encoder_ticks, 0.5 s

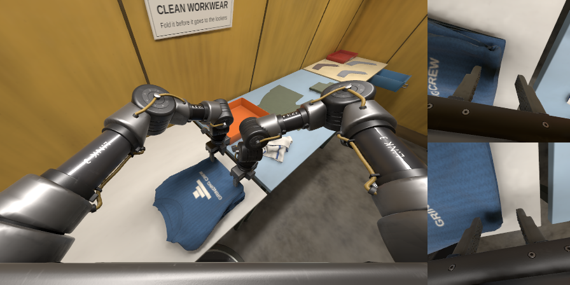R joints 92 16 -116 112 -65 -7 -33, 436 -123 910, 0 0 -100, 61 -79 0, 57. L joints 91 -12 -121 59 -63 16 22, 569 -20 910, 0 0 -100, 61 -79 0, 57. Torso joints 812. Base. Head 0 48. Camera 129 0 1506, 67 0 -74, 0 -100 0
3092,2225,729,3318,1303,1964,1668,57,3082,1916,673,2724,1332,2226,2299,57,812,0,0,2048,2047,2595

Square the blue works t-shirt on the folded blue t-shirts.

3166,2211,785,3388,1259,2033,1755,57,3157,1979,737,2859,1280,2219,2345,57,811,0,0,2048,2047,2595
